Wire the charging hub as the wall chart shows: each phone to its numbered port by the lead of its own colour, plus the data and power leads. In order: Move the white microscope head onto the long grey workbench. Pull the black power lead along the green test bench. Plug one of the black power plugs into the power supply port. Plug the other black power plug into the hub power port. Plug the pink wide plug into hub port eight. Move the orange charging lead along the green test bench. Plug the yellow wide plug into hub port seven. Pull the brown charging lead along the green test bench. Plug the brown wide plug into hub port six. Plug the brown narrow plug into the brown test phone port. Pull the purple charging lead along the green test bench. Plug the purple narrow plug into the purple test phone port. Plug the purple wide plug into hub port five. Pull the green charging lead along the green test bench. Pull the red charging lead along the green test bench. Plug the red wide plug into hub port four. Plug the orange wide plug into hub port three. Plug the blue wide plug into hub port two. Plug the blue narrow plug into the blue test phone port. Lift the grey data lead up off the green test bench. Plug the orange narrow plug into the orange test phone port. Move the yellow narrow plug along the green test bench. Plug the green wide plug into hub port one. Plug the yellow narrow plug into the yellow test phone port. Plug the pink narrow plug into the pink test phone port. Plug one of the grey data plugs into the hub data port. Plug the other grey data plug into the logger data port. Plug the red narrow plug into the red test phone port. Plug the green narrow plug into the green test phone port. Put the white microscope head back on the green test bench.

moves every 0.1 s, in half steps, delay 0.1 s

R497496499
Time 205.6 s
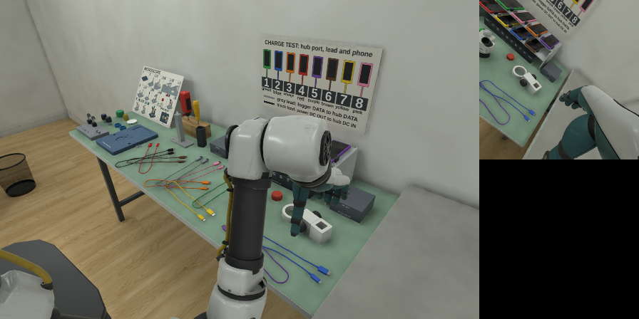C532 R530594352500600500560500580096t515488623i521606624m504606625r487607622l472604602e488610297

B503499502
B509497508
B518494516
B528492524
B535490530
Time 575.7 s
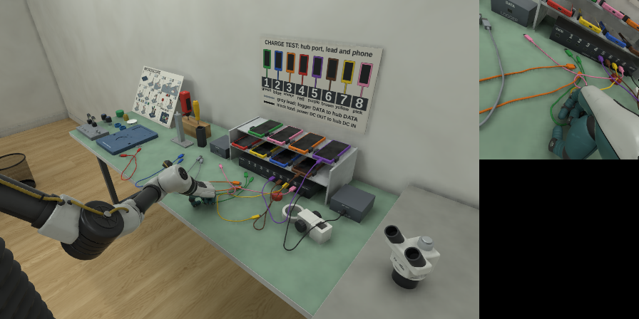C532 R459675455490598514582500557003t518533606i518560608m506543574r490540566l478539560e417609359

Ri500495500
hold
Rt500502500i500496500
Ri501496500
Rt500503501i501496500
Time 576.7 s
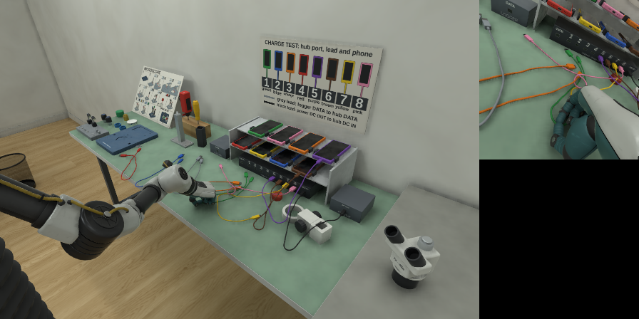C532 R459675455490598514582500557000t518538606i519551608m506543573r490540566l479539559e417609359

R498490497499502498500m500500497r500500497l501500497
R496476498498502497500i502489493m500500497r500500497l501500497
R493456497499502491500m500500497r500500497
R491440497497504485500t500508495i501491494m500500497r500500497l500500498
R488434496495504482500t501507496i502492495m500500497r500500497l500500498
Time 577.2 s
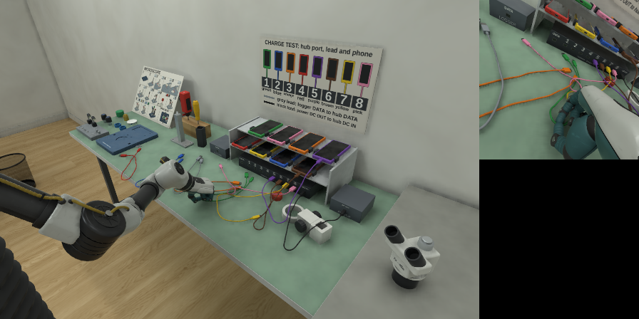C532 R458669454495599514583497556000t518539607i519551608m507544568r490540561l479539555e419607357

R488432496495504482500t501508495i502491494m500500497l500501498
R489434495496506483500t501509494i502490493m500500497r500501498l500501498
R492434496497506485500t501511494
R493434497497506485500t501512493i502489492m500501498l500501499
R495432496500506486500r499501499
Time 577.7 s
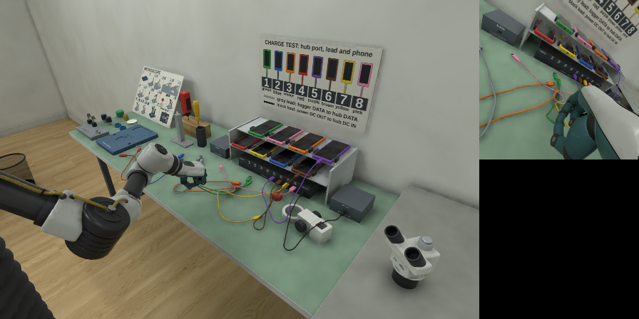C532 R456651453511599510584485552000t518539607i519551608m507544564r491541557l479540552e424602354

R496432498502506489500m500501499l500501499
R499432498504506488500t500508495i501491494r499501499l500501499
R501434497505506489500t500507496i501492495r500501499
R501434497505506489500t500505497i500494496r500502499
R501434497505508489500
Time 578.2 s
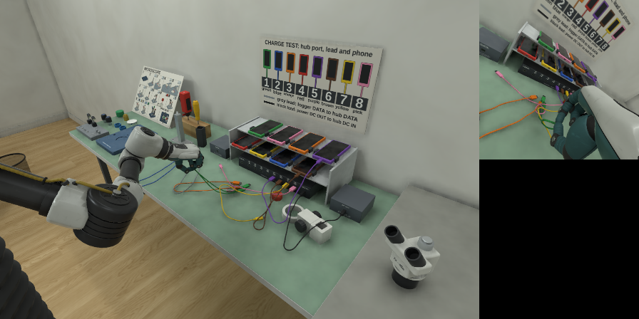C532 R457634453523597513585474546000t518539607i519551608m507545563r490542556l478542551e430594353

R502432499506508487500
R506432501507508486500
R507436503506508484500
R507440503506508484500
R506448501507508486500t501506497
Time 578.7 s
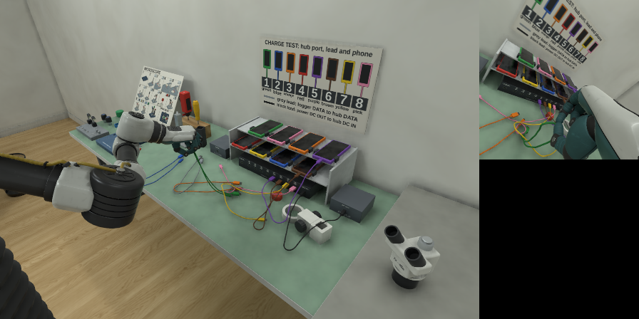C532 R459617453536592516584460538000t518538607i519551608m507545563r490543556l478542551e436583355

R504466499505506489500
hold
R498496501
hold
hold
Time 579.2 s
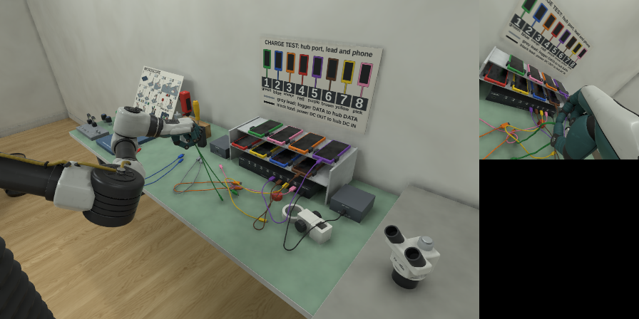C532 R460611453542589518582455534000t518538607i519551608m507545563r490543556l478542551e435584357

hold
hold
hold
R497498502
hold
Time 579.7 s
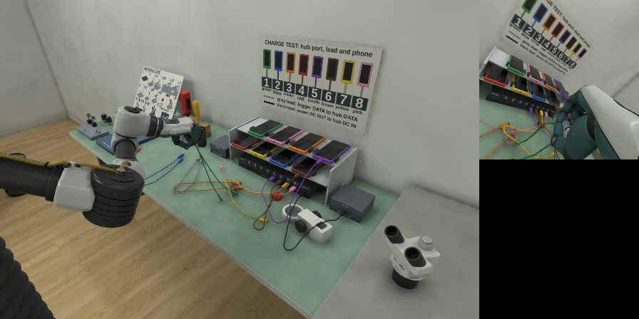C532 R460611453542589517582454534000t518538607i519551608m507545563r490543556l478542551e435584357

hold
hold
hold
hold
hold
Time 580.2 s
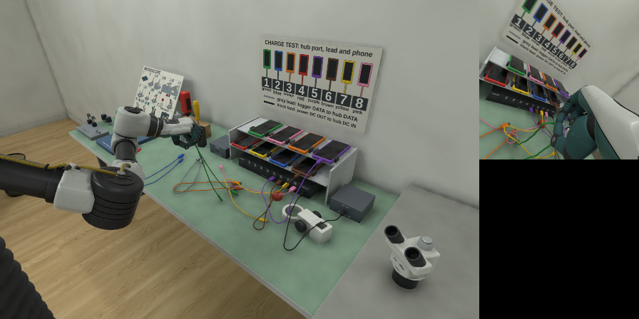C532 R460611454542589517582455534000t518538607i519551608m507545563r490543556l478542551e434586357

R490492492507508503500
R481488486515518504500
R477484484518522505500
R477484484518522505500
R480482484519522504500
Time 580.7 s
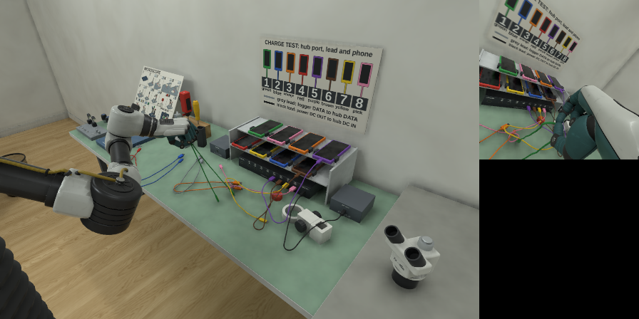C532 R457609451541588522587455519000t518538607i519551608m507545563r490543556l478542551e432589357

R481482486520520501500
R482480488522520500500
R485478488522520500500
R490474492521518498500
R494474494522516497500
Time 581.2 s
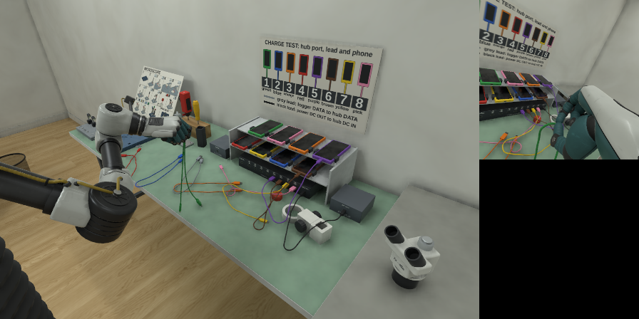C532 R453604448545584531589455493000t518538607i519551608m507545563r490543556l478542551e427597359

R498474497524516496500
R502474496523516494500
R508476497522516493500
R511478498522516493500
R511478498521518491500
